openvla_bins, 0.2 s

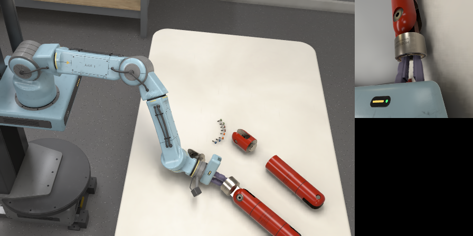R 166 226 1554, 89 45 -2, -38 78 49, 10. Base. Camera 1317, 6 -67 -74

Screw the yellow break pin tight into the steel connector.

126 126 129 130 126 126 62 128 128 128
